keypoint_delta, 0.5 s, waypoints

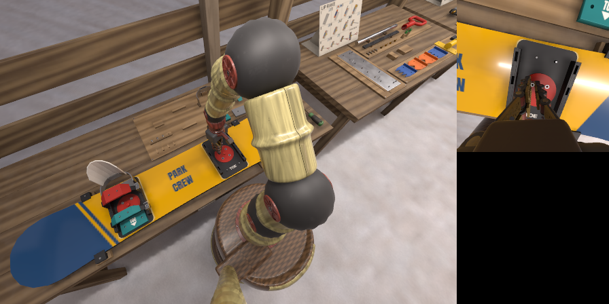R -48 799 453, 0 100 0, 69 0 73, 7. Base. Camera 867, 0 88 48, 100 0 0

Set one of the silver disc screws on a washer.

R501503498505500505496500494 B500500500
